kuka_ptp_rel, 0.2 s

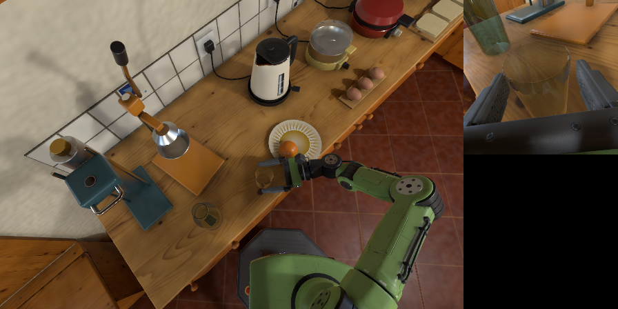R joints 42 90 38 94 -29 45 72, 380 142 932, -14 96 -23, 99 14 0, 86. Torso joints 314. Camera 156 175 1741, 35 10 -93, 5 -100 -8

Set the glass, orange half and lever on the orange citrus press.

PTP_REL {A1 -0.71, A2 0.50, A3 0.14, A4 0.34, A5 0.11, A6 -1.23, A7 -0.14}
